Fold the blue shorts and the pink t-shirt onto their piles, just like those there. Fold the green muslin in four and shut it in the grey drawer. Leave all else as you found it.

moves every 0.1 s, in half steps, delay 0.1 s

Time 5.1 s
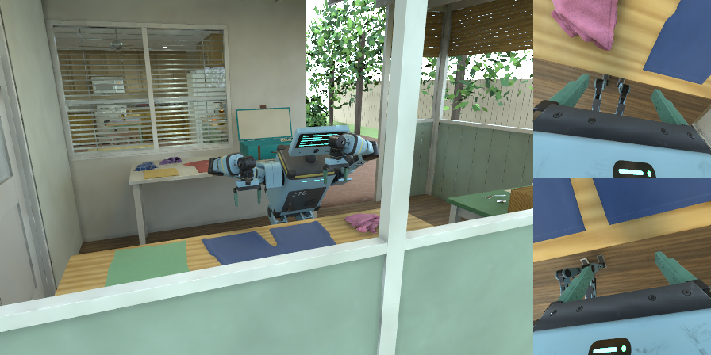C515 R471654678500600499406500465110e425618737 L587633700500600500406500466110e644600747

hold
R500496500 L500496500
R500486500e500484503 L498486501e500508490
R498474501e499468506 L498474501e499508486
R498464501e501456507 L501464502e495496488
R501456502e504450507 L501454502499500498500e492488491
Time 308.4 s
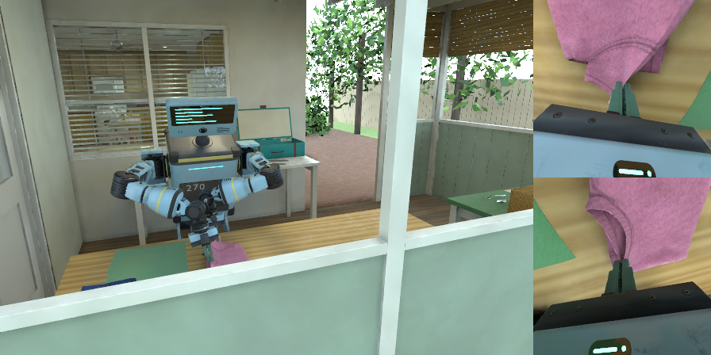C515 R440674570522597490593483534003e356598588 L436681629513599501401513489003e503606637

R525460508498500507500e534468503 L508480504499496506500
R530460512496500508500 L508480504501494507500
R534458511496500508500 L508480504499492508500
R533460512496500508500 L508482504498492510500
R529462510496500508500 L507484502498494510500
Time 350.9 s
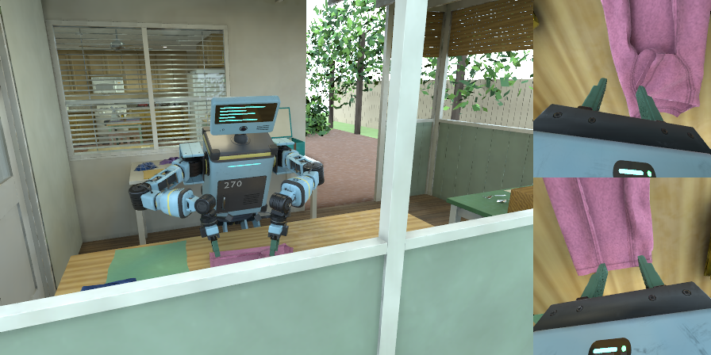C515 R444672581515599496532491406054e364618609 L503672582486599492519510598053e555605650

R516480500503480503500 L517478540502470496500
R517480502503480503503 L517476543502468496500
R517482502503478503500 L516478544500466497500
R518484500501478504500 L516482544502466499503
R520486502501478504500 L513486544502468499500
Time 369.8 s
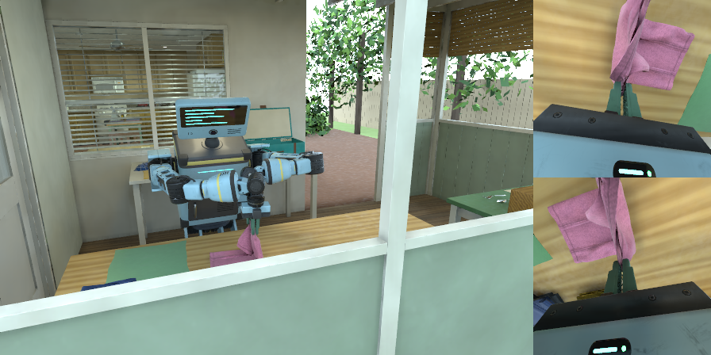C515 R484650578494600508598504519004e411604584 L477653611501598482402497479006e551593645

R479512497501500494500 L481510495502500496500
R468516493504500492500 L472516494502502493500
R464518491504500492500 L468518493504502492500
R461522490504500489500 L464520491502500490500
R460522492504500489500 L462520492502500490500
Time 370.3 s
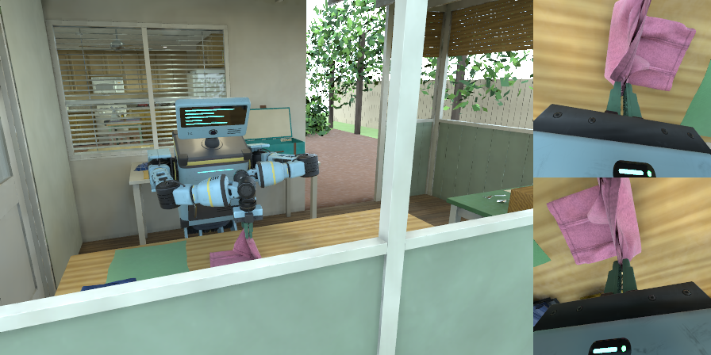C515 R476655576502599510598496520004e399609578 L470658609507599484402504480006e541595635

R460522492505500491500 L462520492502502490500
R462524492504500492500 L465520492505502491500
R465524492502500490500 L467520494504500492500
R468522493502500490500 L468520493502500493500
R467522494504502492500 L469522494501502492490e450504474
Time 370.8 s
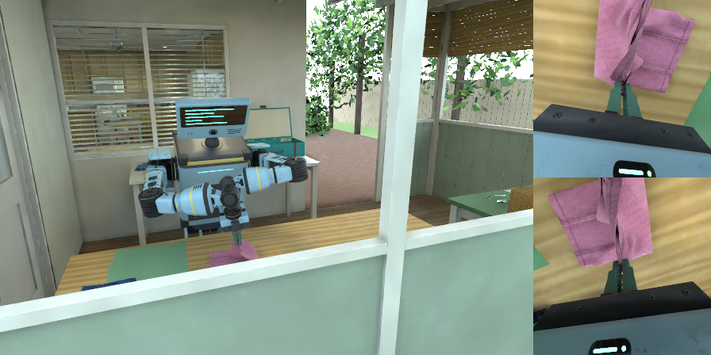C515 R466661574511599513597486519004e383615574 L460663607516598487403513481006e528597625

R467524494504502492500 L469524494502502490500e451504475
R467526494502500493500 L469522494502500493500e455508480
R468526493502500493500 L472522494502500493500
R469528494504500492500 L472524494502502493500
R469526494504502492500 L472524494502502493500
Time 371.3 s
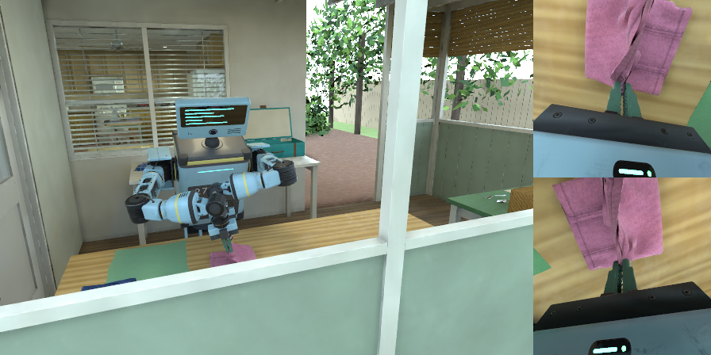C515 R457668572519597515596479518004e370621574 L452670605523597489404521482005e515600620

R472524494502502493500 L475522495502500493500
R476522493502500493500 L476522496502500493500
R478522495502500493500 L477522498501502492500
R479522497502502493500 L479520497501502492500
R479524497501502492500 L482520497501502492500
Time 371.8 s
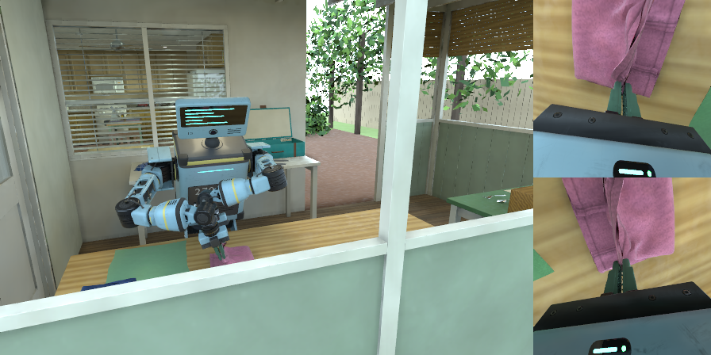C515 R450675570525595517595472516004e360625576 L446676604530595491406528484005e504603617

R481522495501502492500 L482520497502502493500
R483520496502500493500 L482520497502500493500
R485518497502500493500 L485518497501500492500
R487516497501502494500 L487514497
R490512498499502496500 L492510499500502497500
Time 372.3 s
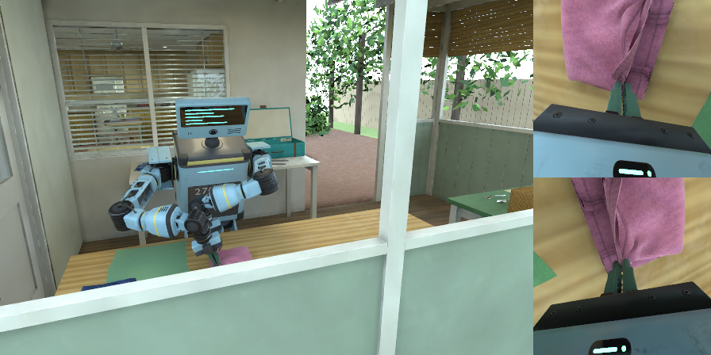C515 R445680569532593517593465515004e353629578 L441681603536593492407535485005e495607615

R497508500500500497500 L496506501
hold
R500500500
hold
R497500500
R494500499 L496500498
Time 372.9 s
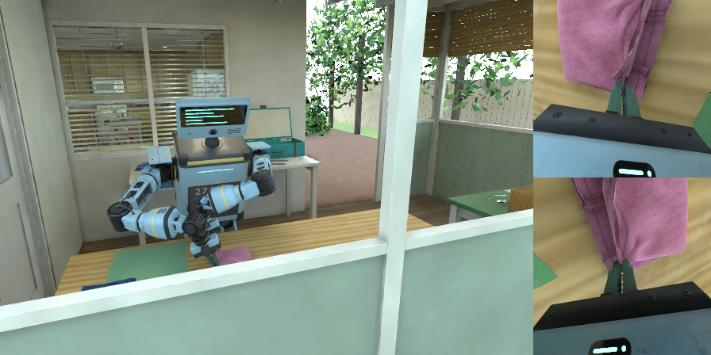C515 R444681569533593518592464515004e352630579 L440682603537593492408535486005e494607615

R492502499500500503505 L492502496500500503510
R490502498500500510500 L489502499499500508504
R490502498500500516509 L490502500497500513505
R492502499501498520500 L492502499494500518500
R490502498501498523510 L490502498493500524513e537500504
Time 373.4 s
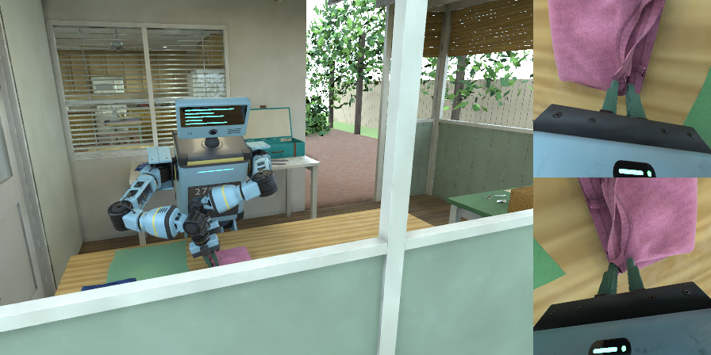C515 R442682569523596518595474515017e355628578 L438682603528595489405526485018e497608616

R490500498499500527500 L487502497494500528500e543502506
R487500497497500531510 L489500496493500529510
R486498499498500533500 L487498497491500530500
R485498497498500533504 L487498497493500532504
R486500499498500523500 L486500496495500522500
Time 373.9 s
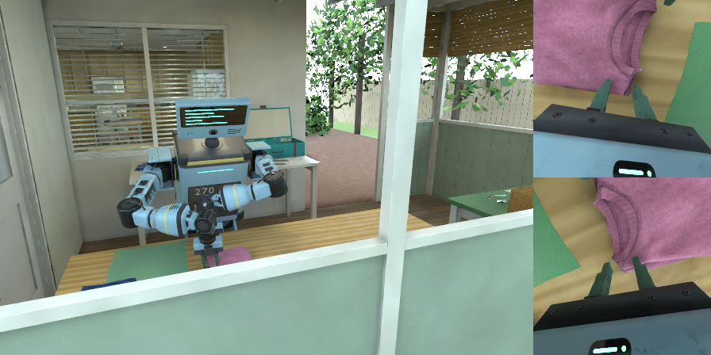C515 R438682568495598517599502516042e366624575 L435682602501598483401498484043e510611618

R487500500497500513500 L488500495497500513500
R482502500501500507500 L484500493498500507500
R480500501501500504500 L482502491
R478500502 L480502488498500501500
R477500501501500502503 L479500487497500503503
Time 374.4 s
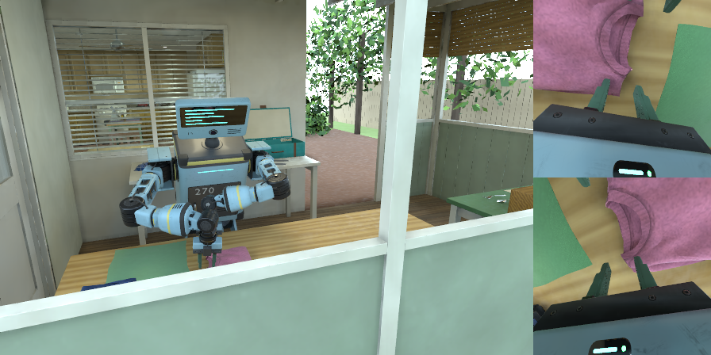C515 R433682568488598516598509515042e365623575 L430682600494598481402491484043e509613618

R477502501 L479500487
R480502501501500502500 L481500490
R483500501 L485500491e483494496
R486498501500500500503 L486498493
R489490499499500498500 L489490496501500502500
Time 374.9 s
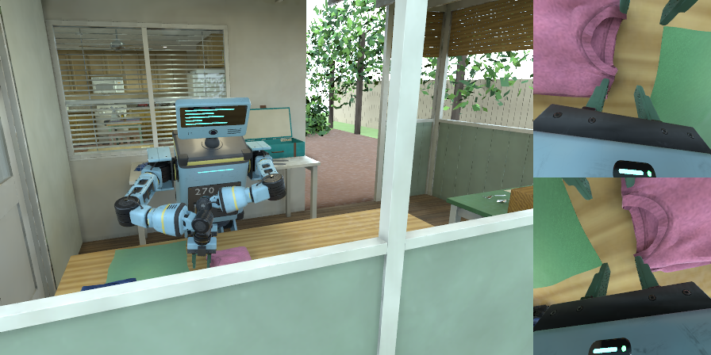C515 R428682569488598517598510515048e360623575 L425682597493598480402490484046e504613617

R490480498497498497500 L492480499504500502505
R493474498496498495500 L493472501
R496474498496500495504 L496472501504502502500
R500472497499504496500 L503472503506506501500
R505474496499508496500 L514474504504508499503
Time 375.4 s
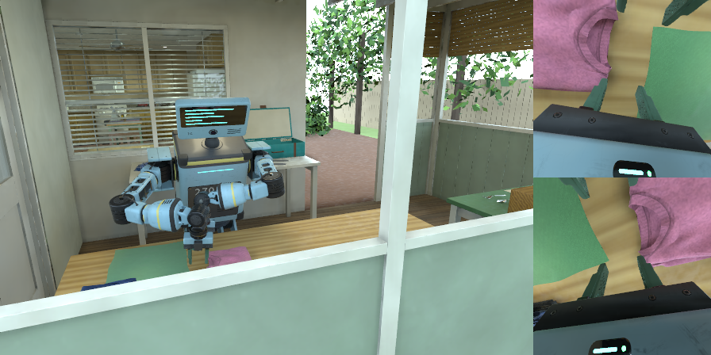C515 R427675568491599515599506515052e356620575 L424675597492598484402490486051e505610617

R506474495497514497500 L525472505503512497500
R506472495497518497504 L533472506503518497500
R508472494497522497500 L539472510502524499500
R509474492496526495500 L544474510502526499504
R511476491496528495500 L549478509500526497500e550476516
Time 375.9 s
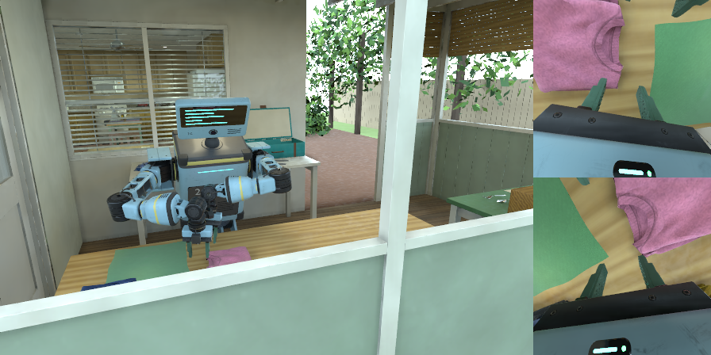C515 R429668566498599513600503496056e355617575 L433668599491599487400491504058e515605620

R511478494496528495503 L550480508500528497500
R509482495497530497500 L548482508500530497500
R509488495496528498500e496490498 L543486506499530498504
R509492498497528497500 L541490503496528498500
R508496501497528497503 L538496500496526498500
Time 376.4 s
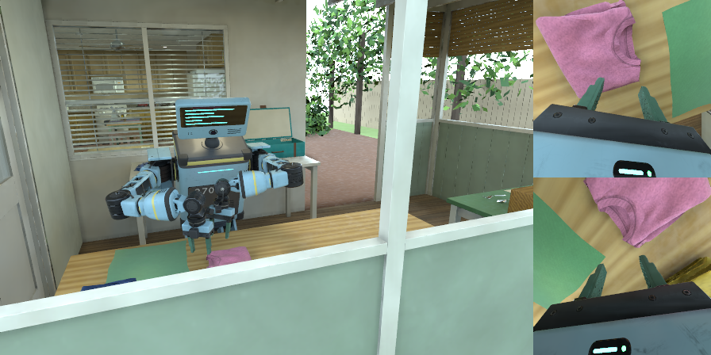C515 R431663565504599509595499469059e354615575 L446663601489599488405493531062e527601625

R510498502499528496500 L536498494496528498500
R511498504501530494500 L538498490496532498500
R511498504502534496500 L543498486496534498500
R514498504505534496503 L543498483497536500504e536494525
R515498506506534495500 L543500480496536501500e534494526
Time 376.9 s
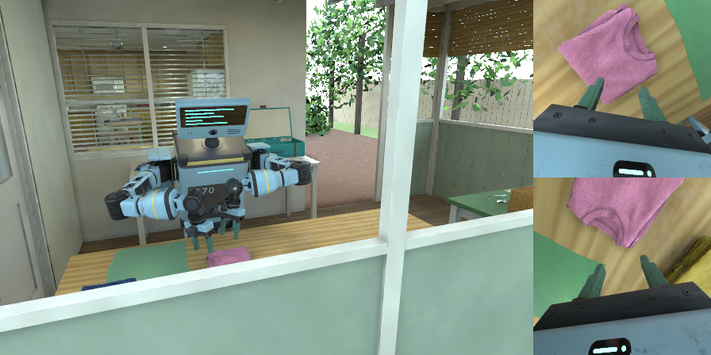C515 R434663566511599508581496442065e353616575 L457663598486598488419496559065e537600631

R515498506506536495500 L543500477493536501500
R515500506506538495500 L542498476494538499500
R515500506507536496503 L542498476494538499500
R515498506507536496500 L541500474494536502500
R515498506507534496500 L539500475494534502504
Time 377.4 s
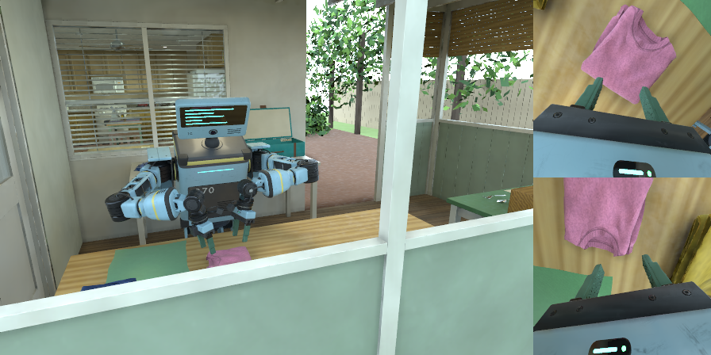C515 R439662568518598509556498417068e354618575 L469662591481597488445499584066e545601638

R515500506506532498500 L536498478496532501500
R512500505506530498503 L533498478496532501500
R512498505505526496500 L530500480496528501500
R511498504505522496500 L526500484497524500503
R508500504506520498500 L523500487497520500500
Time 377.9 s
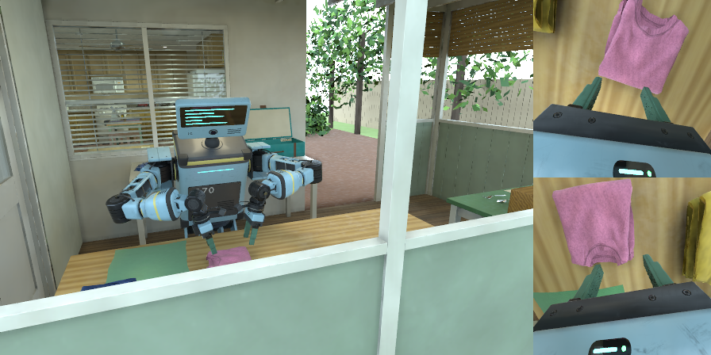C515 R442662569523597509531501405071e354620575 L478662586477597491470502596073e549603642

R507500502504514499500 L517500489497514500500
R504500502502508499500 L509500495498508501500
hold
L500500500
hold
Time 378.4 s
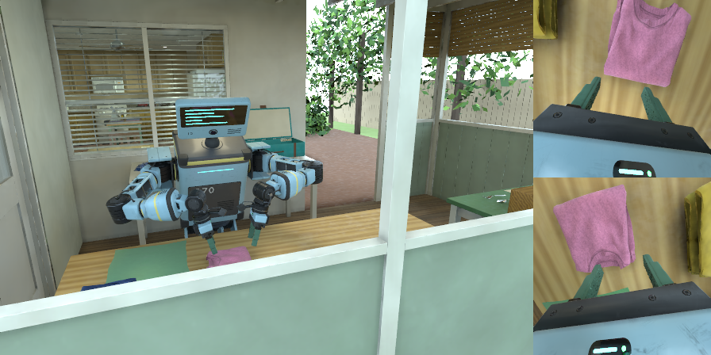C515 R443662569525596509524503403071e354620576 L480662584475597491477503597073e550604643

L499502498
R500508497501500502500 L498508491503500500500
R503518495504500502500 L496516485506498501500
R505526493507500502500 L494524479510498502500e479508478
R506528492507500502500e510506500 L493532475513500503500e473512473
R506532492507500502500 L493534472513500503500
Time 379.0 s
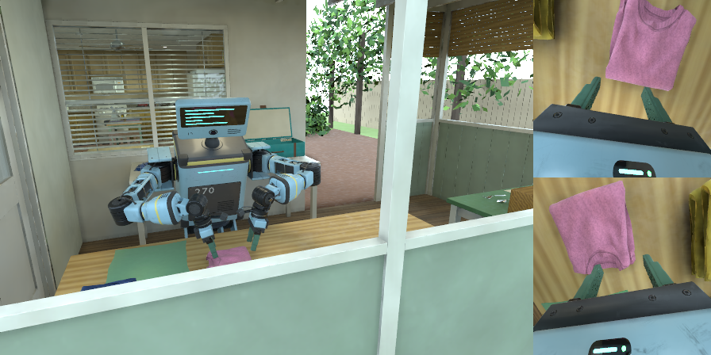C515 R444667568523596513524507403071e356622576 L479667580474597498477496597073e545606638

R507534489507500502500 L492534471513498503497
R506536492507500502500 L491536474513498503497
R505532493506500501500 L494534477513500503500
R503532495 L496530483508500501500
R503528497503500500500 L497528490504498502500
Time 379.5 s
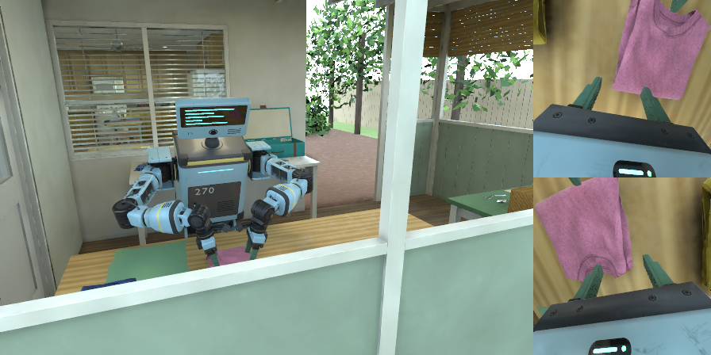C515 R445677566522596519524513404071e359626576 L477677573472596509476484596070e536612632

R502524499 L498524494
R500522500 L500522497500500500500
R500520500 L500520500
R500520500 L500520500
R500518500 L500520500
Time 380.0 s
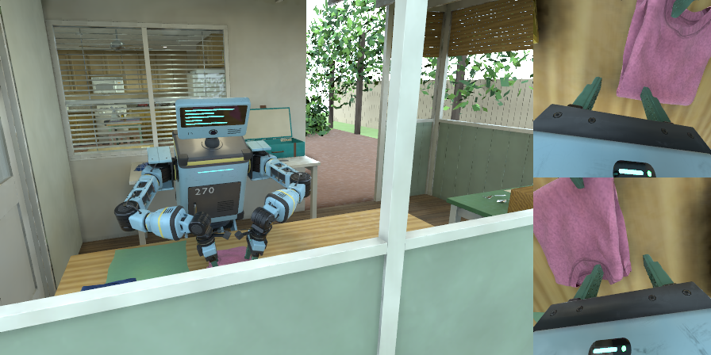C515 R446683566522596519524514404071e360629577 L477683572471595509476483596070e535616631

R500516500 L500518500
R500514500 L500514500
R500510500 L500510500
hold
R500502500
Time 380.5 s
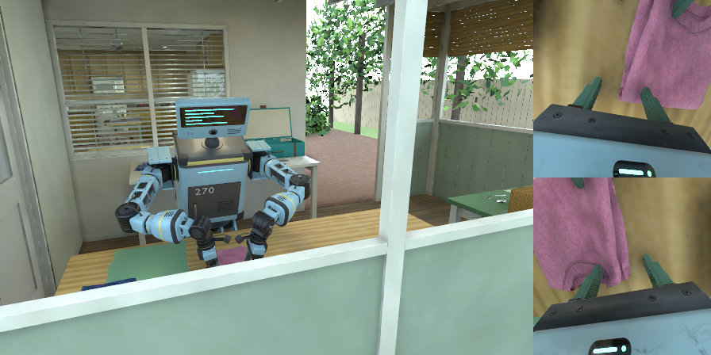C515 R446686566522596519524514404071e360630578 L477686573471595509476484596070e534618631

hold
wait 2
R500500503501500502493 L500502503500500500495e502492499
R498500504503500500488 L499502506502500499489
R498500507503500500500 L498500507503500500500
R498500507503502500494 L498500507504500502494
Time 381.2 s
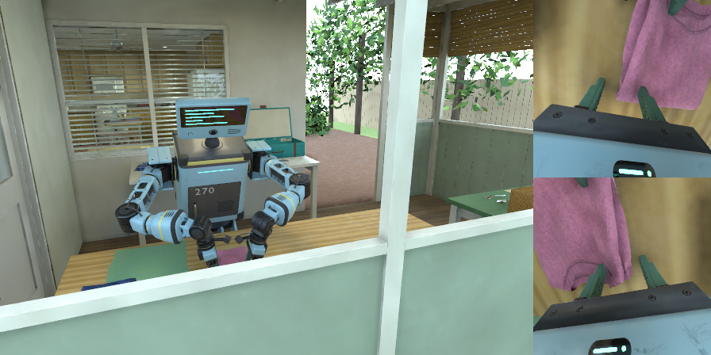C515 R445686567521596521524515404059e360631578 L476686573471595510476483596059e534617631

R499500506504500502500 L498500507504500502500
R499500506504500502494 L499500506504500502494
R499500506504500502500 L498500507506500501500
R498500507506500501494 L497500505506500501494
R498500507506500501500 L497500505506500501500
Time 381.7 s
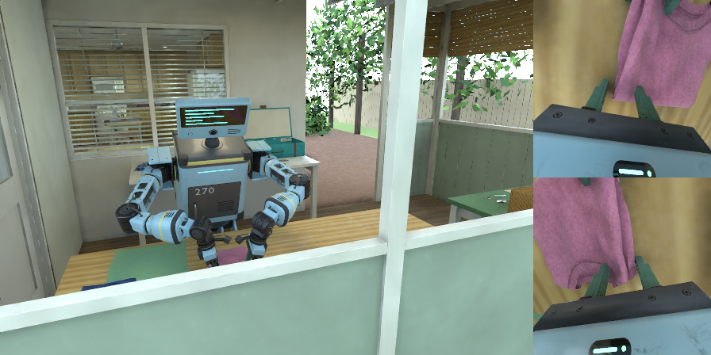C515 R445686568520595524524520405041e361631578 L476686575470594515476478595041e534617631

R498500507506500501495 L499500506506500501495
R499500506507500502500 L499500506507500502500
R499500506507500502494 L498500507505500503494
R498500507507500502500 L498500507504500502500
R498500507507500502494 L499498506502500499494
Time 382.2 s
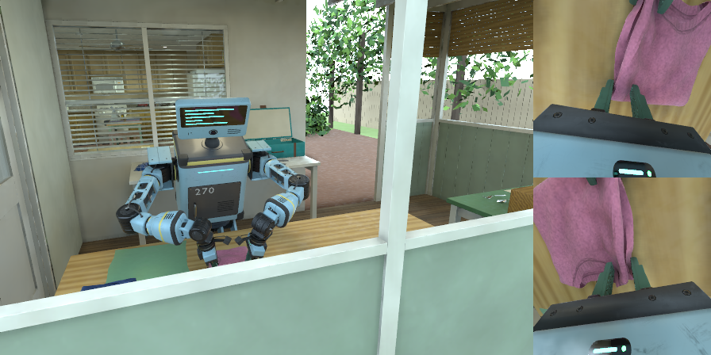C515 R445686570519593530523526406030e361631578 L475686577469593520477473593030e533618630

R498498507 L499498506500500500500
R498498507501500502490 L499498506500500500490
R498498507500500500490 L498498507500500500490
R499498506500500500493 L498498507500500500493
R500500503500500500493 L498500504500500500493
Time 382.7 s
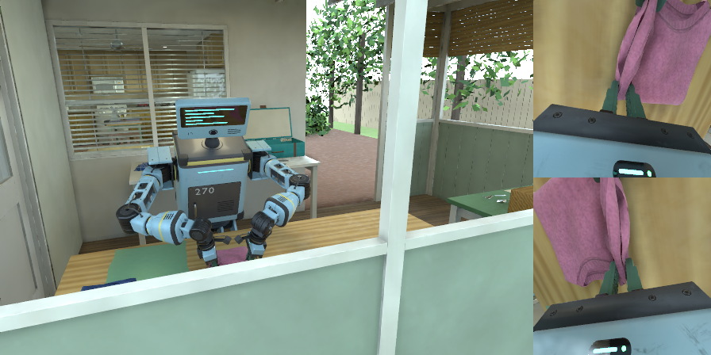C515 R444685572518593532523527407008e361631578 L475685579469593520477473593009e534618631

hold
L500502500
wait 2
R499494498499500498500 L502494499497500500500
R500486497497500500500 L500486497
R499478496494500499500 L499480496494500499500
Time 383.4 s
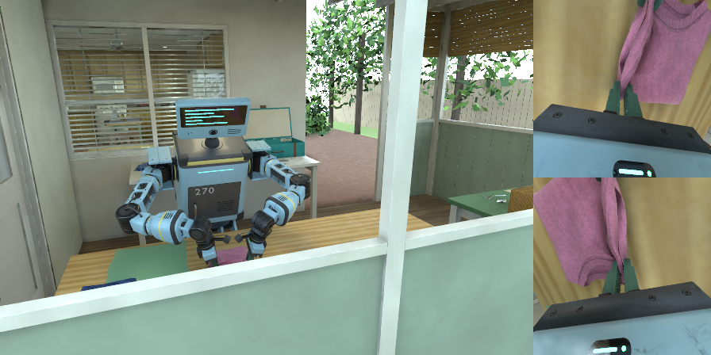C515 R444684572519593531523526406008e361631578 L475684579469593518477474594008e535617631

R499476496493500498500 L499476496493500498500
R499478493493502498500 L500476497493500498500
R501480492493500498500 L499480496493500498500
R500482490493500498500 L499484493493500498500
R500486487493498498500 L501486489493500498500
